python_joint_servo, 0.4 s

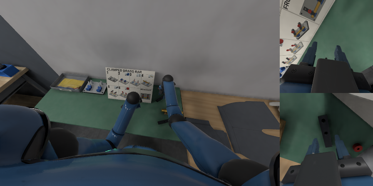R joints -10 33 68 0 -100 -125, 621 -125 885, 0 0 -100, 72 70 0, 46. L joints -23 2 125 -9 -108 -46, 457 91 963, 35 1 -94, -85 -42 -32, 51. Torso joints 705. Base. Head 9 54. Camera 102 11 1621, 57 9 -81, 15 -99 0
right.servo_j([-0.167, 0.575, 1.183, -0.001, -1.754, -2.175])
right.gripper.move(0.046)
left.servo_j([-0.400, 0.037, 2.190, -0.153, -1.893, -0.804])
left.gripper.move(0.051)
torso.move(0.705)
base.move(0.000, 0.000, 0.000)
head.move(0.150, 0.950)

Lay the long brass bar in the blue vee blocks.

right.servo_j([-0.169, 0.573, 1.134, -0.001, -1.703, -2.173])
